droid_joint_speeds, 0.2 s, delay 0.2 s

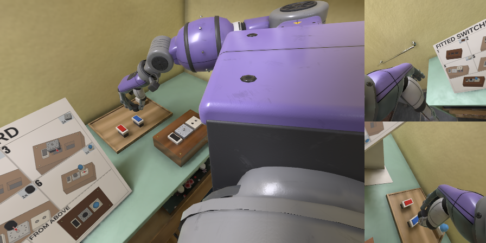R joints 109 104 -96 113 74 -37 7, 414 -488 120, 5 -14 -99, 99 12 3, 17, tips 16 30 125, 24 62 125, 6 61 125, -10 42 56. L joints 87 55 -33 141 63 -110 62, 420 193 266, 0 0 -100, -100 0 0, 96, tips 15 12 123, 21 -106 124, 4 -106 125, -13 -107 122. Torso joints 398. Base. Head -73 44. Camera 122 -79 503, 21 -69 -69, -95 -30 0

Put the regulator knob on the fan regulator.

[0.10, 0.67, -0.26, 0.68, -0.79, -0.24, 0.98, 0.98, 0.000, 0.000, 0.000, 0.000, 0.000, 0.000, 0.000, 0.000, 0.000, 0.000, 0.000, 0.000, -0.03, 0.01, -0.01, 0.01, -0.02, 0.02, 0.00, 0.00, 0.000, 0.000, 0.000, 0.000, 0.000, 0.000, 0.000, 0.000, 0.000, 0.000, 0.000, 0.000, 0.006, 0.000, 0.000, 0.00, 0.00, 0.00]
